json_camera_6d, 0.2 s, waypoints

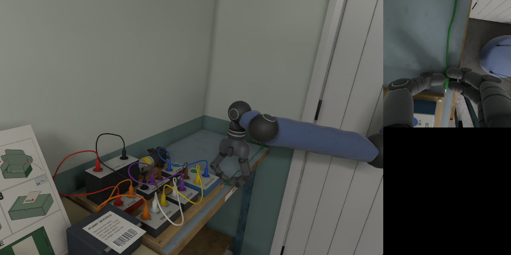R 136 198 935, -8 94 33, 88 22 -43, 4, tips 0 -16 158, 15 9 159, -15 13 159. Base. Camera 1304, 8 -94 -33
{"arm": {"position": [0.136, 0.198, 0.935], "rotation": [0.475, -0.252, 0.843, 0.876, 0.224, -0.427], "gripper": 0.004, "thumb": [0.000, -0.016, 0.158], "index": [0.015, 0.009, 0.159], "middle": [-0.015, 0.013, 0.159]}, "base": [0.000, 0.000, 0.000]}

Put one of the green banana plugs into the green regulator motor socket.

{"arm": {"position": [0.142, 0.178, 0.926], "rotation": [0.368, -0.280, 0.886, 0.922, 0.237, -0.308], "gripper": 0.000, "thumb": [0.000, -0.009, 0.154], "index": [0.015, 0.003, 0.157], "middle": [-0.015, 0.007, 0.157]}, "base": [0.000, 0.000, 0.000]}
